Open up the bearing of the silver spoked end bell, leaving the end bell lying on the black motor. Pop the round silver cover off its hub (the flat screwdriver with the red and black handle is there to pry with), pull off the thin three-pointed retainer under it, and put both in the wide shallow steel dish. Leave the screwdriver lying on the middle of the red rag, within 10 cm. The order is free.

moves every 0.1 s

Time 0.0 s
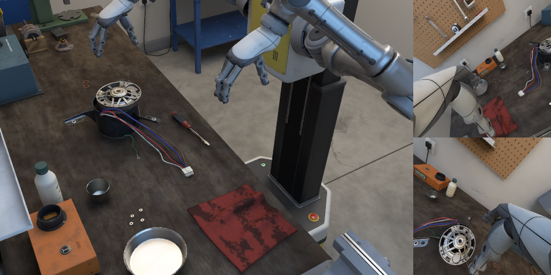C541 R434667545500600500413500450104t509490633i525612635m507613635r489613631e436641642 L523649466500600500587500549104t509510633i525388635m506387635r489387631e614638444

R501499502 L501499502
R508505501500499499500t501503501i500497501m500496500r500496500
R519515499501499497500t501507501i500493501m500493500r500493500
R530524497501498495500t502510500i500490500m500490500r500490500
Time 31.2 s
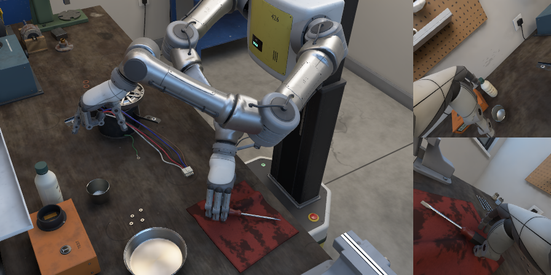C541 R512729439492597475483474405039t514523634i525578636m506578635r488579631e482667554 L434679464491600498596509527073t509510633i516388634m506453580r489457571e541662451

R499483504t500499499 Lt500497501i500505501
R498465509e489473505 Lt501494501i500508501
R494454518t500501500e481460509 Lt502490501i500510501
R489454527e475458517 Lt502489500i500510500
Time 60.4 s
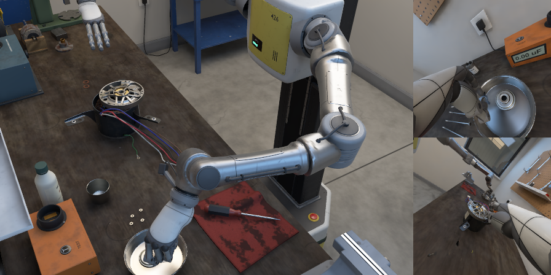C541 R410691591508597479533477408039t530605601i529655605m505665611r481657605e452634687 L476721396496600493552509585009t517467622i518434624m507451567r489453560e578667440

hold
hold
hold
R502500500 L501499501
R502500500 L502498502
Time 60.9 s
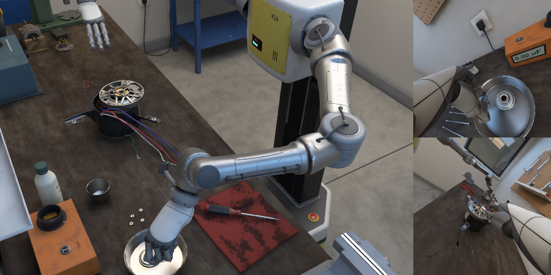C541 R410691591508597479533477408039t530605601i529655605m505665611r481657605e452634687 L476721397495600492552509585009t517467622i518434624m507451567r489453560e578667440

hold
hold
hold
L500509501
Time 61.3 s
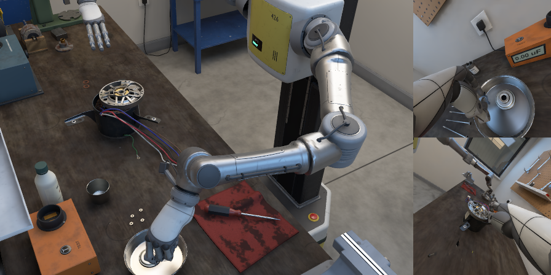C541 R410691591508597478533477408039t530605601i529655605m505665611r481657605e452634687 L476721397495600492552509585009t517467622i518434624m507451567r489453560e579667439

L501518502
L501520502e496514502
L501516500
L501512500
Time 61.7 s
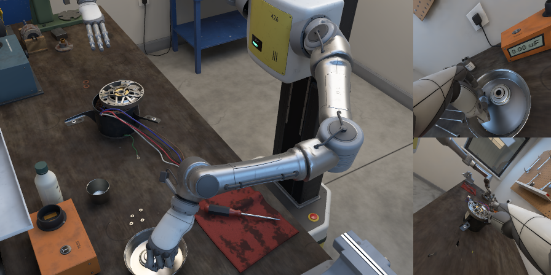C541 R410691591508597478533477408039t530605601i529655605m505665611r481657605e452635687 L476729397495600492552509585009t517467622i518434624m507451567r489453560e578671440

L501508501
L501503501
L501500501
Lt500493498
Lt500493498
Lt500494498i501506498
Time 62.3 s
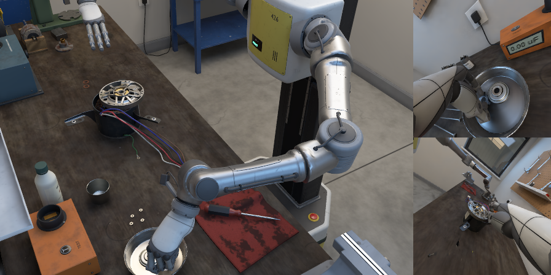C541 R410691591508597478533477408039t530605601i529655605m505665611r481657605e452635687 L476730397495600492552509585009t517468622i518434624m507451567r489453560e578672440

Lt500498499i500502499
Lt500501500i500499500
hold
Lt500501500i500498500
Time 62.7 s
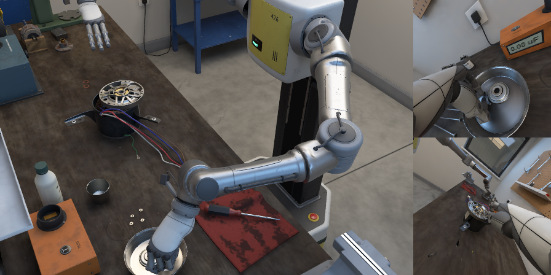C541 R410691591508597478533477408039t530605601i529655605m505665611r481657605e452635687 L476730397495600492552509585009t517468622i518434624m507451567r489453560e578672440

Lt499503500i499495500m500501503r500501503
Lt499506500i499493499m500501506r500501505
Lt499504500m500501506r500501506
Lt500502500m500500507r500501506
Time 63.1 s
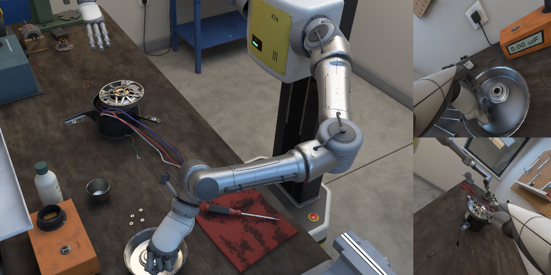C541 R410691591508597478533477408039t530605601i529655605m505665611r481657605e452635687 L476730397495600492552509585017t516473622i518427624m507452572r489454565e578672440

Lt500499500m500500506r500501505
Lm500501506r500502504
Lr500501503
Lr500501502
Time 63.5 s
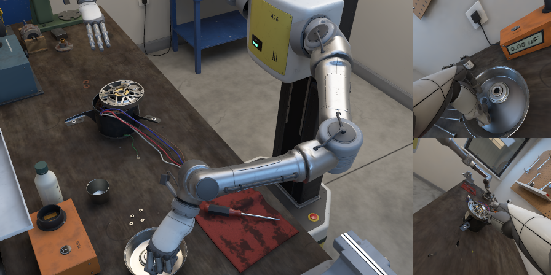C541 R410691591508597478533477408039t530605601i529655605m505665611r481657605e452635687 L476730397495600492552509585016t516472622i517426623m507453580r489456571e578672440

hold
hold
L501483501
L502467502
L504455505
